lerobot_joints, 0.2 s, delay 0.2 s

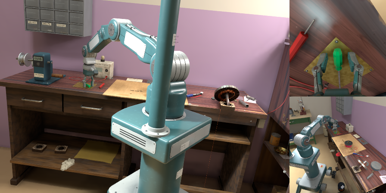R joints 13 69 52 0 59 -3, 683 -156 13, 0 0 -100, 18 98 0, 38. Base. Camera -470 740 435, 60 -74 -31, -76 -65 9
{"j1.pos": 13.4, "j2.pos": 68.8, "j3.pos": 51.7, "j4.pos": 0.2, "j5.pos": 59.2, "j6.pos": -3.0, "grip.pos": 55, "forward.pos": 0.0, "left.pos": 0.0, "turn_left.pos": 0.0}

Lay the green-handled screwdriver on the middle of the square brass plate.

{"j1.pos": 13.4, "j2.pos": 63.1, "j3.pos": 55.2, "j4.pos": 0.2, "j5.pos": 61.5, "j6.pos": -3.0, "grip.pos": 61, "forward.pos": 0.0, "left.pos": -0.2, "turn_left.pos": 0.0}
